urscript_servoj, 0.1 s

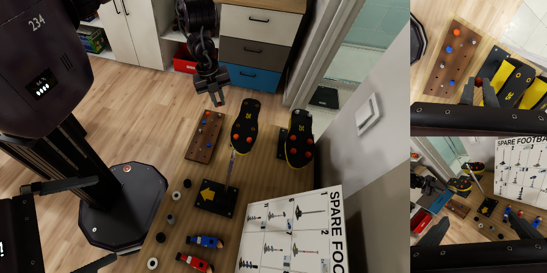R joints -38 56 67 144 -71 22 -79, 369 -240 334, 53 64 -56, 56 -76 -33, 110. L joints 101 60 -109 120 -70 -15 79, 467 237 154, 31 0 -95, 89 36 29, 14. Torso joints 735. Base. Camera 550 -282 669, -15 57 -81, 97 25 0
servoj([-0.6589, 0.9823, 1.1739, 2.5142, -1.2337, 0.3775, -1.3835]) # right
rq_move(0) # right
servoj([1.7600, 1.0524, -1.8991, 2.0953, -1.2204, -0.2697, 1.3732]) # left
rq_move(222) # left
set_torso([0.735])
set_base([0.000, 0.000, 0.0000])

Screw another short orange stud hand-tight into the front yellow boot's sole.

servoj([-0.6594, 0.9846, 1.1711, 2.5122, -1.2319, 0.3755, -1.3848]) # right
servoj([1.7779, 0.9441, -1.8240, 1.9777, -1.2878, -0.1753, 1.6791]) # left
rq_move(236) # left
set_base([0.000, 0.000, -0.0002])
